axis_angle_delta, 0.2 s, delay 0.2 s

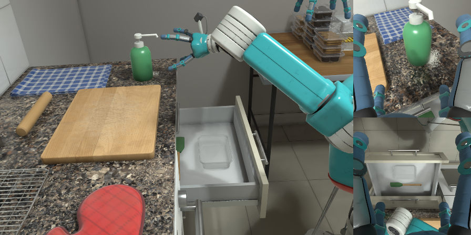R 291 -2 535, 0 0 -100, 0 100 0, 126, tips 0 -73 123, 72 0 123, 0 72 123, -72 0 123. L 671 217 412, 89 41 -20, 43 -65 62, 126, tips 0 73 123, 73 0 123, 0 -73 123, -73 0 123. Camera -122 949 795, 63 -58 -52, -70 -71 -7

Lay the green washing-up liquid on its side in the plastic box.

right position: -0.1 0.0 0.0
left position: 3.7 -1.0 -1.7; rotation: -0.09 -0.84 0.53 11.5
